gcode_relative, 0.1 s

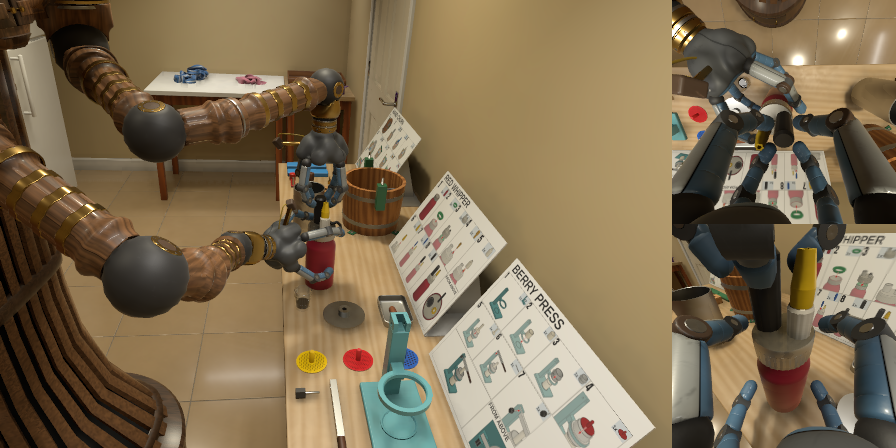R 671 175 128, 62 71 -32, 38 -64 -67, 134, tips 0 -78 179, 76 0 179, 1 75 179, -75 -2 179. L 667 200 253, 0 0 -100, -80 60 0, 43, tips 0 31 178, 31 -1 178, -2 -32 178, -31 1 178. Base. Camera 725 -922 783, -1 88 -47, 100 4 6

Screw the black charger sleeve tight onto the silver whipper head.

T1 G91 G1 X0.0 Y0.0 Z0.0 A0.0 B0.0 C0.0 S140.5
T2 G91 G1 X0.0 Y0.0 Z0.0 A0.0 B0.0 C0.0 S44.1
